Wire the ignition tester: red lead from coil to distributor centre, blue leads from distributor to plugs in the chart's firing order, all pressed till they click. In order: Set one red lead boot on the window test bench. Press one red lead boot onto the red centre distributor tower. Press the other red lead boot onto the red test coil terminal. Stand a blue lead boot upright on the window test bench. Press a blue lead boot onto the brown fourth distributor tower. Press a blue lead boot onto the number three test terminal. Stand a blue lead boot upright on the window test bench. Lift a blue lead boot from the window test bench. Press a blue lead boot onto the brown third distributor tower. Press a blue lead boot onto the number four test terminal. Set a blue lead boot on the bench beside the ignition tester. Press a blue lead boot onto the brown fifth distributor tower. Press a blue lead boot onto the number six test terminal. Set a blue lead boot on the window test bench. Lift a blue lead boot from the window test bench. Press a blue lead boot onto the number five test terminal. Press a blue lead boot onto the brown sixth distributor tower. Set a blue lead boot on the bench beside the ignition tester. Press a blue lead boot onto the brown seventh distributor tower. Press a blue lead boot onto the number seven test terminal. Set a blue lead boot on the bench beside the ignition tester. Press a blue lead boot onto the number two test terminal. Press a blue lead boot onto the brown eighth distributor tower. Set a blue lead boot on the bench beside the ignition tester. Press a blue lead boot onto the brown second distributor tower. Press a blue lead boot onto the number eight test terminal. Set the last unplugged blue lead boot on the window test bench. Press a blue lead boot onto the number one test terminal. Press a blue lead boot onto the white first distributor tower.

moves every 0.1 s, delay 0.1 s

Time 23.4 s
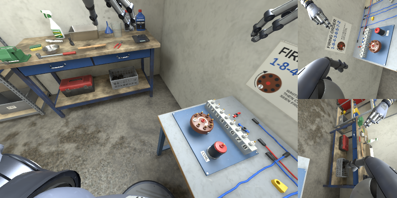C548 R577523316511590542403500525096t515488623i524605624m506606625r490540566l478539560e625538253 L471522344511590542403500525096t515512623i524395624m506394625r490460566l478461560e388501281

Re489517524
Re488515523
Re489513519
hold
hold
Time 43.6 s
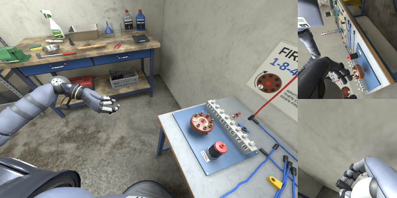C548 R638514346451548573586512550011t515535624i523560625m506561625r490544556l478542551e628552250 L459602330572553544448500585029t515475624i523431625m506431625r490460566l479461560e373586268

L526504498496508502500e522522524
L526502498497508503500e523518526
L526500498497509503500
L526499498498509504500
L524498498499508505500
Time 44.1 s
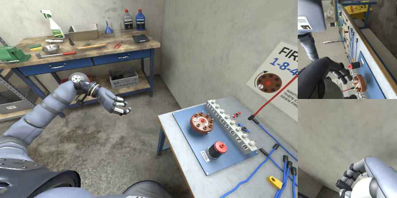C548 R638514346451548573586512550011t515535624i523560625m506561625r490544556l478542551e628552250 L475603328575560527464504593029t515475624i523431625m506431625r490460566l479461560e385595282

L521498498500507505500
L517497498501506504500
L514497498501505504500
L511497498500504503500
L508498499500503502500
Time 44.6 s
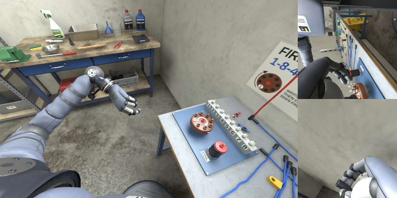C548 R638514346451548573586512550011t515535624i523560625m506561625r490544556l478542551e628552250 L483602327573566520473501596029t515475624i523431625m506431625r490460566l479461560e394596292

L505499500501502502500
hold
hold
L500500499
hold
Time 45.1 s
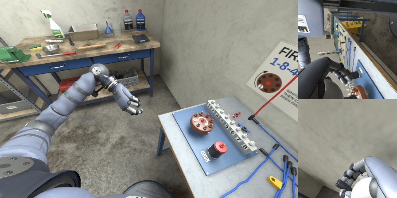C548 R638514346451548573586512550011t515535624i523560625m506561625r490544556l478542551e628552250 L485602327572567518476500597029t515475624i523431625m506431625r490460566l479461560e395596293

hold
hold
hold
hold
hold
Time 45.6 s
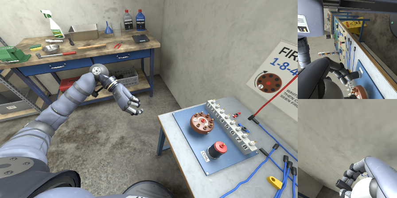C548 R638514346451548573586512550011t515535624i523560625m506561625r490544556l478542551e628552250 L485602327572567518476500597029t515475624i523431625m506431625r490460566l479461560e395596293

R498496499500499500500
R495492498500498500500 L500501500
R491487497500496500500 L499501500500499500500
R487484495500495500500 L499502500
R482482494500493500500 L499502500500499500500
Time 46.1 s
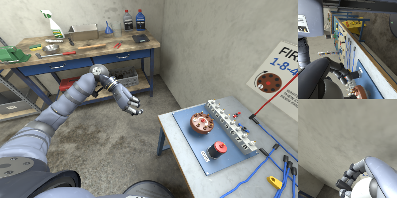C548 R635510345448548571584512553011t515535624i523560625m506561625r490544556l478542551e627550252 L485602327572567519475500597029t515475624i523431625m506431625r490460566l479461560e395596293

R479480492500491500500 L499503500500498500500
R474478490501489500500 L499503500500498499500
R469476489501487499500 L499504500500498499500
R464474488500485499500 L499504500
R460474487500483500500 L498505499500498499500
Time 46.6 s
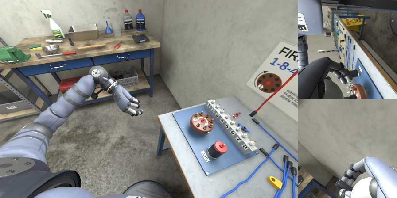C548 R621499340436548560572511569011t515535624i523560625m506561625r490544556l478542551e624543256 L485604327572567521472500596029t515475624i523431625m506431625r490460566l479461560e394597291

R456478486500482500500 L498506499500497499500
R453481486501482499500e493487509 L499506499501497499500
R452484486501481499500e492490510 L499507499501498498500
R451488486500481500500 L499507499501498497500
R450492487500481500500 L498508499501497497500
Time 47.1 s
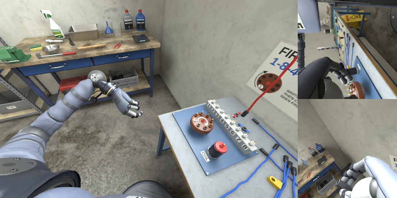C548 R596488332420549535545509589011t515535624i523560625m506561625r490544556l478542551e619537262 L484608327572564525468500595029t515475624i523431625m506431625r490460566l479461560e391599287

R448494487501481499500 L498508499501497498500
R448497488501481499500 L499508498501497498500
R448501488501481500500 L499508498501497498500
R448504488500481500500 L499508498500498498500
R448507488500481500500 L500508499500498498500
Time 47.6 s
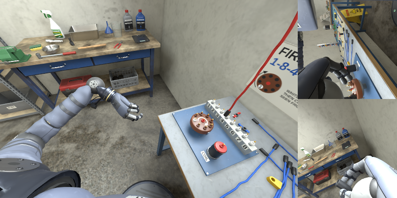C548 R568487324413549507512508599011t515535624i523560625m506561625r490544556l478542551e612538272 L484612326573561530463500593029t515475624i523431625m506431625r490460566l479461560e389600282

R448510488501481500500i498487495 L500508499500498499500
R448512488501481500500 L500507499
R449514487501481500500 L501507499500499500500
R450517488501481500500 L501507499500499501500
R450520488500481500500 L501507499499500502500
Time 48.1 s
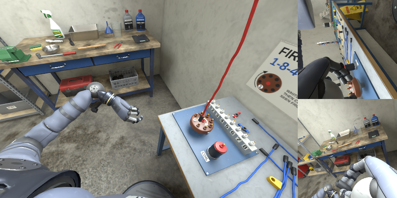C548 R540493316416550477477506597011t515535624i523560625m506561625r490544556l478542551e601545282 L484616326573560532460501592029t515475624i523431625m506431625r490460566l479461560e389602279

R451521488500482500500 L501506499499500502500
R454520489501483500500 L502506499499500502500
R459519490501485500500 L502505499499500502500
R465517491500487501500e482513509 L502504499499500502500
R470516492500488501500e492505504 L501504499499501502500
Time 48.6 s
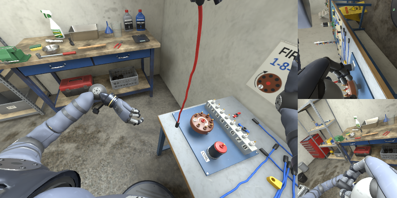C548 R516504309427550453448506585011t515535624i523560625m506561625r490544556l478542551e589553290 L484619325571563530460501592029t515475624i523431625m506431625r490460566l479461560e390602280

R475513493500490500500e495504502 L501503499
R480511495500493500500e495503502 L501502499500500501500
R485508496500495500500e498500501 L501502500500500501500
R490506497500496500500e500501500 L501502500500500501500
R495503499e500500500
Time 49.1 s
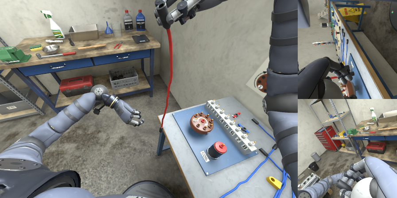C548 R504510306435550442436505576011t515535624i523560625m506561625r490544556l478542551e587554291 L485621325570565529461500592029t515475624i523431625m506431625r490460566l479461560e391603281

Re502500499
hold
hold
hold
B499500497
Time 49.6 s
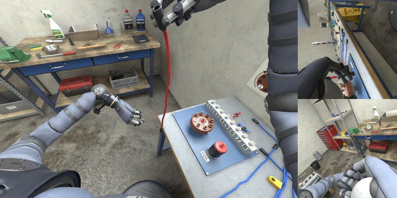C548 R503511306436549441435505576011t515535624i523560625m506561625r490544556l478542551e587554291 L485621325570566530461500592029t515475624i523431625m506431625r490460566l479461560e391603281

B497500488
B495500477
R502499498 B492500466
L502499499 B490500457
B488501448
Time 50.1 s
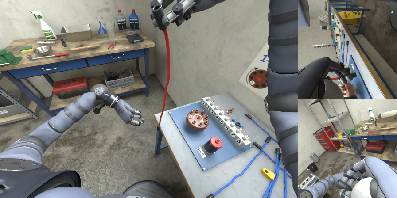C548 R504511306436549441435505576011t515535624i523560625m506561625r490544556l478542551e589554288 L485621325570565529461500592029t515475624i523431625m506431625r490460566l479461560e392603282

B486501440
B484501434
R501500499 B483501429
B482501424
L501500499 B481501421
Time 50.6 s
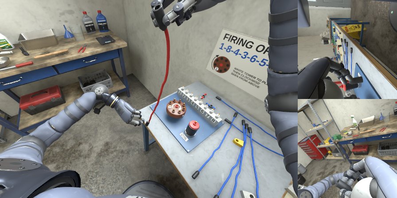C548 R504511306436549441435505576011t515535624i523560625m506561625r490544556l478542551e589554287 L485621325570566529461500592029t515475624i523431625m506431625r490460566l479461560e393603283

B481501420
R500499499 B481501421
B482501423
B483501426
B484501431
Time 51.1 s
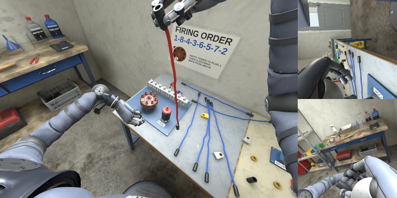C548 R504511306436549441435505576011t515535624i523560625m506560625r490544556l478542551e589554287 L485621325570566530461500592029t515475624i523431625m506431625r490460566l479461560e392603283

R499500500 B485501437
L499500500 B487501445
B489501454
B492501464
L498500501 B494501474
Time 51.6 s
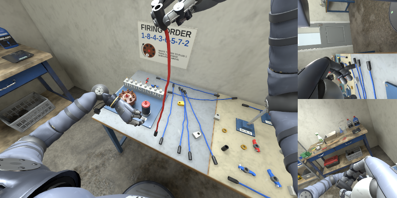C548 R504511306436549442435505576011t515535624i523560625m506560625r490544556l478542551e588554290 L485621325569566530461500592029t515475624i523431625m506431625r490460566l479461560e391603282

B497501484
R498500501 L499500500
hold
hold
hold
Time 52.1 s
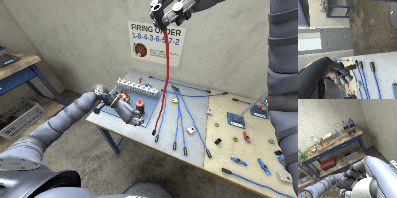C548 R503511306436549441435505576011t515535624i523560625m506560625r490544556l478542551e587554291 L485621325570566530461500592029t515475624i523431625m506431625r490460566l479461560e391602281

hold
B500500500
Rt503520493
hold
hold
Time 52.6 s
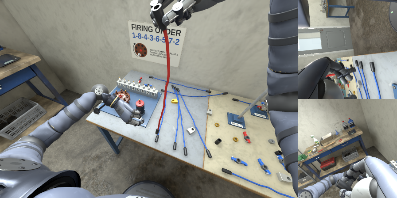C548 R503511306436549441435505576011t515534624i523560625m506560625r490544556l478542551e587554291 L485621325570566530461500592029t515475624i523431625m506431625r490460566l479461560e391603281

hold
R503501502501500501500 L501499498501500500500t500503500i500497500m500497500
R506503505502500502500 L501499496503500499500t500512500i500488500m500488500
R510504508502500503500 L501499493504499498500t500517500i500483500m500483500
R513505511503500504500 L502498491505499497500
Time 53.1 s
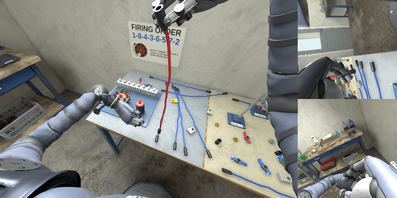C548 R505512308435549442435503576011t515534624i523560625m506560625r490544556l478542551e588556290 L485621324570564531461498592042t515482624i523424626m506424625r490460566l479461560e389603279

R517506514504499505500 L503496489507499497500t500508500
R520508516505499506500 L504496488508498497500
R521512517505499507500 L504499486509498496500
R522515516506500508500 L504502485509499495500
R521518514506500508500 L505505485509499495500
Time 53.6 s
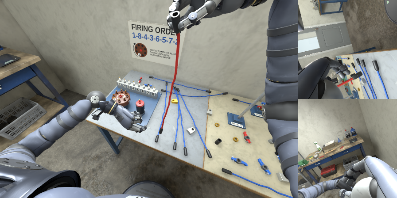C548 R515516316430546445434489575011t515534624i523560625m506560625r490544556l478542551e591566287 L487619318573554542457488590064t515493624i523414625m506414625r490460566l479461560e385603270

R520519511506499507500 L506507486509498496500
R517518507505499507500 L508508489508498496500
R514517503504499506500 L508510492507499496500
R510516498503499505500t502522492 L509512494506499497500
R506516493502500503500 L510514497504499498500
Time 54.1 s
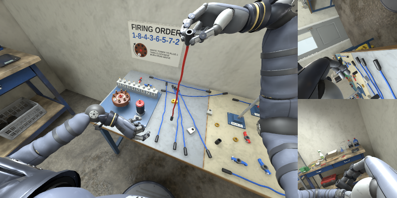C548 R524526320425542449436474572011t515534624i523560625m506560625r490544556l478542551e593578283 L491623312575542551454478586064t515493625i523414625m506414625r490460566l479461560e384606261

R501515488501500502500 L510516500503500499500
R498514484 L511518503
R495511481 L512517505
R494508480 L513515506
R494506479 L513513507
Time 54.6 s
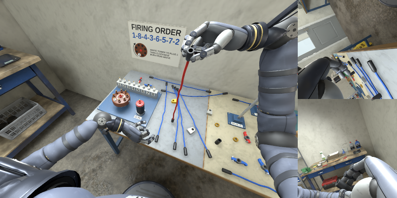C548 R523533312424541449437471572011t515534624i523560625m506560625r490544556l478542551e595587277 L497632314576539553453476585064t515493625i523414625m506414625r490460566l479461560e391612261

R495506480 L513513507
R495505482 L512512506
R495505483 L511511505
R496504485 L510509505
R497503487 L509508504
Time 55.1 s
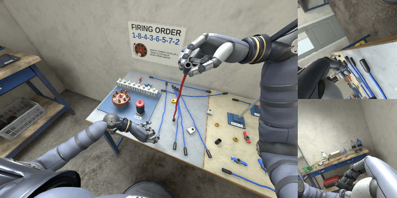C548 R520536302424541449437471572011t515534624i523560625m506560625r490544556l478542551e597592272 L504639317576539553453476585064t515493625i523414625m506414625r490460566l479461560e398617264

R497503489 L507507504
R497503491 L505505503
R498502494 L504504502
R499501496 L503503501
hold
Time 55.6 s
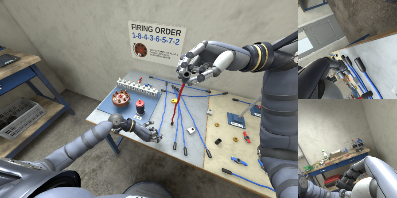C548 R519537298424541449437471572011t515534624i523560625m506560625r490544556l478542551e597594271 L507642319576539553453476585064t515493625i523414625m506414625r490460566l479461560e401618265

R500500499
hold
Rt501522492m499491496
hold
hold
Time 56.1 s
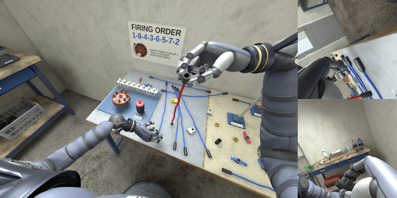C548 R519538297424541449437471572011t515534624i523560625m506560625r490544556l478542551e597594270 L507642319576539553453476585064t515493625i523414625m506414625r490460566l479461560e401618265

hold
hold
L507504504t500495500i500505500m500505500
L516510509
L525515514501499499500t500495500i500505500m500505500
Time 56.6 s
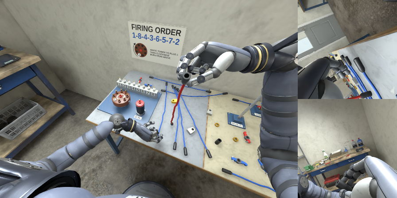C548 R519538297424541449437471572011t515534624i523560625m506560625r490544556l478542551e597594271 L509643320576539553453476585060t515491625i523416625m506416625r490460566l479461560e404620267

L531519517t500496500i500505500m500505500
R500500500 L532517518t500496500i500505500m500505500
L530513517t500496500i500505500m500505500
L526507514t500496500i500505500m500505500
L522502511t500496500i500505500m500505500
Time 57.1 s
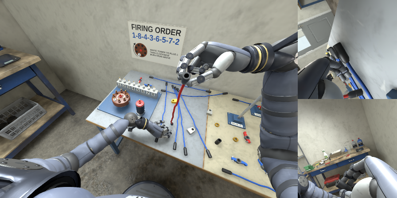C548 R519538297424541449437471572011t515534624i523560625m506560625r490544556l478542551e597594270 L525651329576537554452476584046t515485625i523424625m506424625r490460566l479461560e421624274

L515500508500499500500t500496500i500505500m500505500
L509499505t500496500i500505500m500505500
L504499503t500495500i500505500m500505500
Lt500495500i500505500m500505500
Lt500495500i500505500m500505500
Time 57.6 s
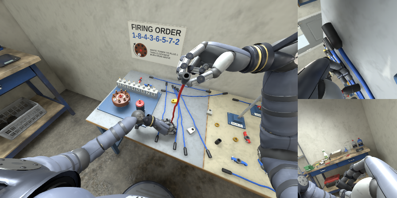C548 R519538297424541449437471572011t515534624i523560625m506560625r490544556l478542551e597594271 L531651332575538554452476584032t515479625i523432625m506431625r490460566l479461560e425625276

Lt500495500i500505500m500505500
Lt500495500i500505500m500505500
Lt500495500i500505500m500505500
Lt500495500i500505500m500505500
Lt500495500i500506500m500505500
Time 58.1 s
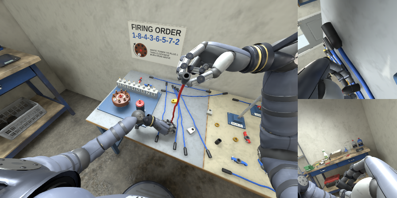C548 R519538297424541449437471572011t515534624i523560625m506560625r490544556l478542551e597594270 L531651332575537554452476584017t515471625i523439626m506439625r490460566l479461560e425625276

Lt500495500i500506500m500505500
Lt500499500i500506500m501500500
Lt500494498i500502499m500502499
Lt501487496i499505497m500505497r500500498l500500498
Lt502479493i498509496m499510496r500500497
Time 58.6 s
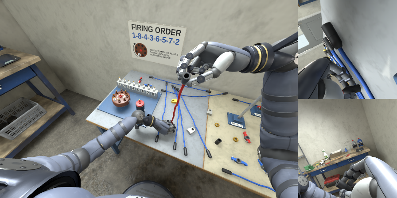C548 R519538297424541449437471572011t515534624i523560625m505560625r490544556l478542551e597594270 L531651332575537554452476584011t515469625i524444626m506441626r490460566l479461560e425625276

Lt501482495i498509497l501500497
Lr500500497
Lr500500497l501499497
hold
Lr500500497l500500498
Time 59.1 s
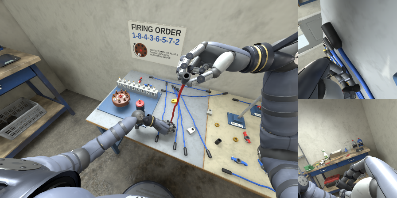C548 R519538297424541449437471572011t515534624i523560625m505560625r490544556l478542551e597594270 L531651332575537554452476584009t515468625i524445625m506442626r490460561l479460555e425625276

L500499500l500500498
R500503501502499499500 L500495500500500501500r500499497l500500498
R500507502504497497500 L499490501
R499509503506496495500 L499485502499499502500l500499498
R499510503507495494500 L498482503499499503500r499499498
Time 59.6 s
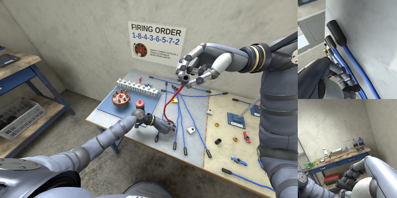C548 R519540298428546449433470568011t514534624i523560625m506560625r490544556l478542551e597593271 L531648332574539554451475584009t515468625i524445625m506442626r490459558l479460553e425624278

R499511503510493493500 L497480505498498504500t502482494
R498512502512492492500 L496479506497498505500t502480494i498509497m500510496r499499499l500499499
R497510501513491492500 L496481507496497507500r500498499
R498507499513491493500 L495486508496497508500t502480493
R498506497513491494500 L495489510495497508500i498510496m499511495
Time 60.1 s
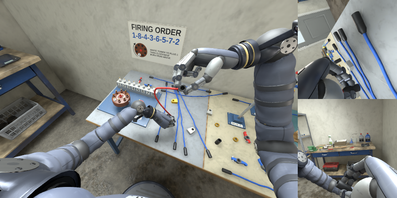C548 R519547299444568452419467548011t514534624i523559625m506560625r490544556l478542551e594589276 L528638336566551555451475583008t516467625i524445626m507443626r490457556l478458551e425620285

R499506495514492495500 L494492511495496508500
R499508493514492495500 L494494511496496508500
R500510491514492495500 L494494510496497507500
R502514489515492494500 L494494510496497505500
R503517488515493494500 L494494511497497504500e505496508
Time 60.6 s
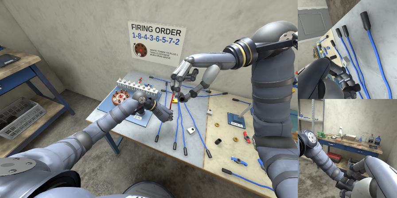C548 R519552295457582463410466528011t514534624i523559625m506560625r490544556l478542551e593587278 L525635342556562554449475582008t516468625i524445626m507443626r490457556l478458551e427616292

R504521487515493494500 L494494511498497504500
R505524486515493494500 L495494510498497504500
R506526485515493494500 L494494511498497503500
R506527485516493494500 L494494511498497502500
R506529487516494494500 L493495511498497502500
